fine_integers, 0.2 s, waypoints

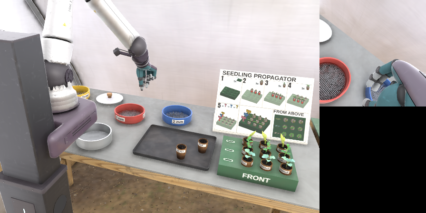R 468 -152 205, 0 0 -100, 100 -1 0, 22, tips 15 28 125, 24 65 125, 6 65 126, -10 40 66, -22 39 59. Base. Camera -607 -542 662, 86 25 -44, 29 -96 3
46762,-15182,20515,-22343,-22068,58,2202,1510,2813,12463,2356,6524,12520,640,6506,12559,-972,4023,6591,-2157,3855,5910,0,0,0

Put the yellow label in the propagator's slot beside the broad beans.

46741,-15310,20504,-22378,-22026,13,2241,1533,2762,12430,2354,6541,12581,642,6499,12562,-921,4011,6560,-2140,3854,5914,1308,2695,-5
